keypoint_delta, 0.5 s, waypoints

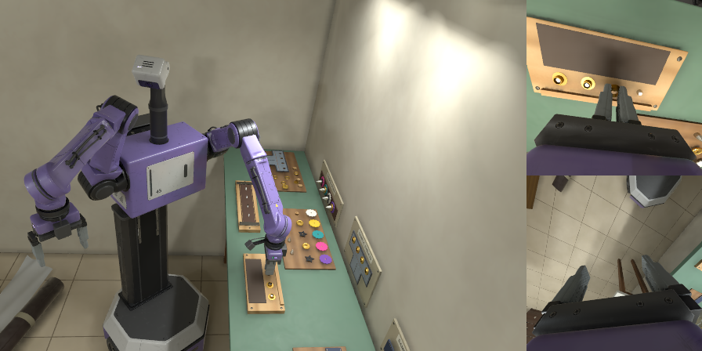R -413 763 720, 0 100 0, 72 0 69, 94. L 152 1052 990, 0 100 0, -10 0 99, 14. Base. Camera 1099, 7 55 83, 99 -12 0

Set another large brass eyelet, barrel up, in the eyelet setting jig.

R500500500 L500511501501500487499500514 B500500499
